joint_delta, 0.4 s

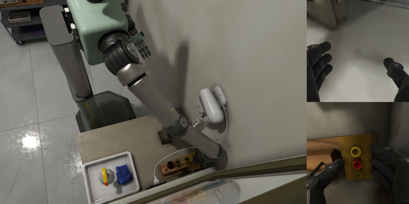R joints 38 60 -65 32 -58 5 66, 384 -690 814, 0 0 -100, 99 -14 0, 46, tips 0 -33 145, 23 31 146, 0 31 146, -23 31 147. L joints 51 62 -110 127 -1 -24 17, 355 80 942, 33 -62 -71, 19 78 -60, 94, tips 0 57 145, 23 -55 147, 0 -55 147, -23 -55 146. Torso joints 904. Base. Camera -84 -666 2064, 28 31 -91, 90 -40 14

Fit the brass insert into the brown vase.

R496492495489514508485501t500500500i500500500m500499500r500500500 L500500500500500500500501t500500500i500500500m500500500r500500500 B500500500
